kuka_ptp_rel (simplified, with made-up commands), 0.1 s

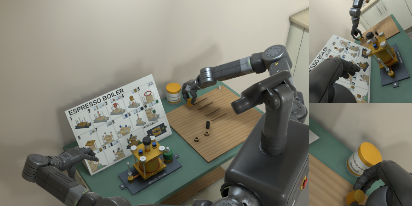R joints 95 66 -120 86 57 -38 62, 537 -473 72, 0 0 -100, 94 -33 0, 21, tips 15 27 124, 24 63 126, 6 63 126, -10 42 56, -22 42 51. L joints 78 23 -45 31 104 -98 -87, 596 193 209, -3 -28 -96, 10 95 -28, 96, tips 15 12 123, 21 -106 124, 4 -106 125, -13 -107 122, -28 -104 102. Torso joints 290. Base. Camera -147 727 1281, 45 -60 -66, -83 -56 -6

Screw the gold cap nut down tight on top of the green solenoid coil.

R: PTP_REL {A1 0.29, A2 0.05, A3 0.36, A4 3.41, A5 -2.29, A6 -1.86, A7 2.53}
R: GRIP(6.1)
L: PTP_REL {A1 0.03, A2 -0.03, A3 -0.01, A4 -0.08, A5 -0.01, A6 -0.01, A7 -0.04}
